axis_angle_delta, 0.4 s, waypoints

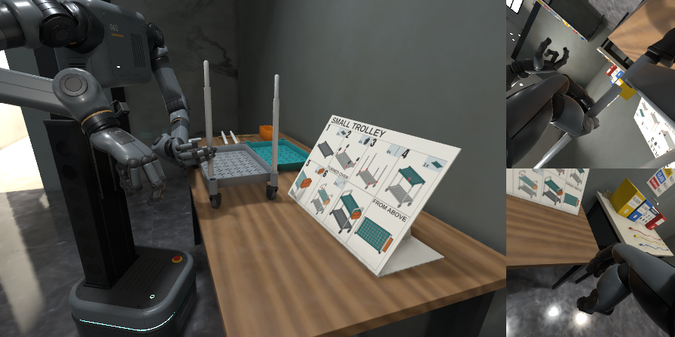R 396 -449 174, -1 0 -100, 97 -26 -1, 50, tips 17 13 123, 27 80 125, 6 80 125, -13 40 66. L 455 -189 185, 98 0 22, 0 100 3, 7, tips 17 -35 123, 24 -57 124, 6 -60 124, -14 -43 56. Base. Camera 707 -908 413, -17 92 -35, 98 18 0

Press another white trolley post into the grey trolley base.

right position: 0.0 0.0 0.0; gripper: 5.0; thumb: 0.0 0.0 0.0; index: 0.0 0.0 0.0; middle: 0.0 0.0 0.0; ring: 0.0 0.1 -0.1
left position: 0.4 0.0 -0.8; rotation: -0.15 -0.99 0.04 0.7; gripper: 0.0; thumb: 0.3 -2.3 -0.9; index: -0.1 1.4 -0.6; middle: 0.0 1.2 -0.6; ring: 0.0 0.0 0.0
base: 0.0 0.0 0.0
